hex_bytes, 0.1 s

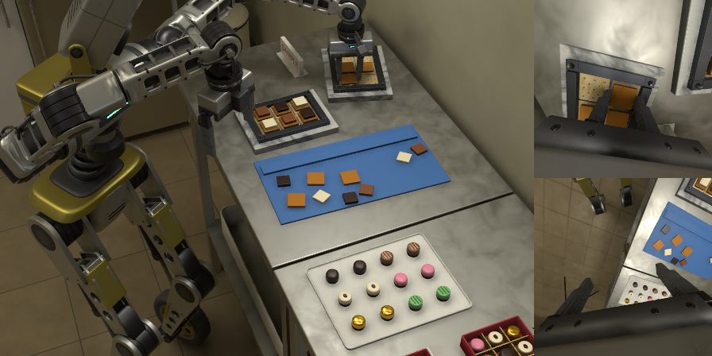R -116 1014 1197, 0 100 0, 59 0 81, 110. L 162 1284 1733, -1 100 0, -100 -1 -3, 40. Base. Camera 1329, -3 69 72, 100 4 0

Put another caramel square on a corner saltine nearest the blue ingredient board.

8008008008008008000007FE8008058168138008A8800800800
